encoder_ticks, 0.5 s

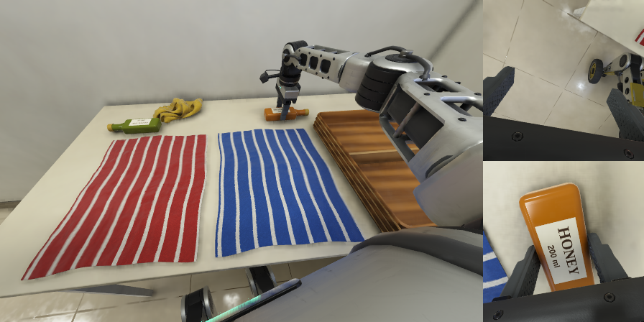R joints 88 36 -94 42 -88 81 -70, 603 -377 25, 7 -1 -100, 97 -24 7, 55. L joints 117 0 81 108 62 89 71, 235 518 202, 0 0 -100, 0 -100 0, 110. Torso joints 314. Base. Head -20 49. Camera 113 -27 384, 62 -23 -75, -34 -94 0
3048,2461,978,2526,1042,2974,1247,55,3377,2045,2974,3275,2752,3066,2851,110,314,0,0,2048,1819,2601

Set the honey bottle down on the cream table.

3097,2507,981,2635,1038,3020,1309,46,3378,2046,2974,3275,2752,3066,2850,110,314,0,0,2048,1819,2602
